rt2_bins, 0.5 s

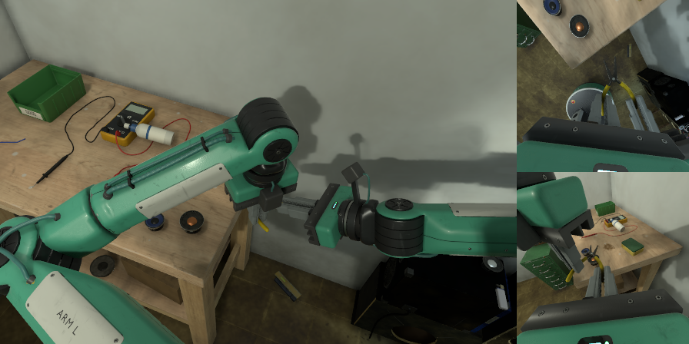R 464 338 178, 18 89 -42, 98 -20 0, 7. L 417 377 184, 1 -1 -100, 71 -70 1, 6. Camera 68 290 707, 64 17 -75, 34 -94 7

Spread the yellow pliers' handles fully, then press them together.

0 114 129 128 128 129 75 255 128 128 128 128 128 128 255
